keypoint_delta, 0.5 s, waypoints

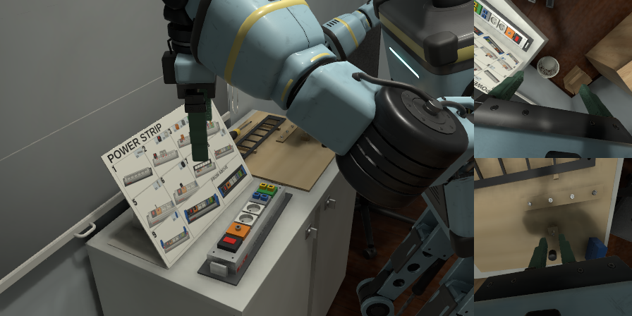R 215 670 1373, 0 100 0, 42 0 91, 24. L -56 294 574, 0 100 0, 1 0 -100, 110. Base. Camera 753, -1 51 86, 100 2 0

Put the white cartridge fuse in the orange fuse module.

R501539499500500500500500499 L500500500 B500500500
